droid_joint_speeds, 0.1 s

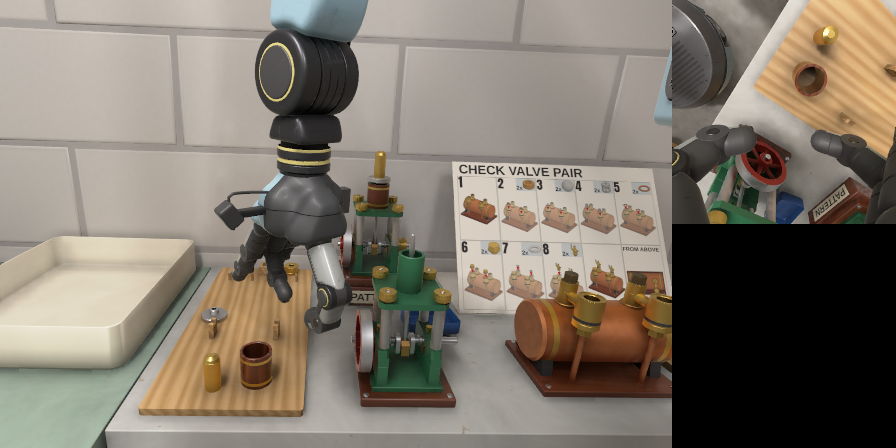R joints -57 51 2 115 -7 12 11, 360 492 122, 2 3 -100, 59 81 4, 51, tips 0 -38 160, 30 118 163, 0 36 163, -30 122 160. Torso joints 775. Base. Camera -63 310 376, 91 29 -29, 32 -95 4

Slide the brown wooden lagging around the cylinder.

[-0.15, 0.28, 0.03, -0.31, -0.08, -0.03, -0.07, 0.66, 0.000, 0.000, 0.000, 0.000, 0.000, 0.000, 0.000, 0.000, 0.000, 0.000, 0.009, -0.007, 0.000, 0.000, 0.000, 0.00]
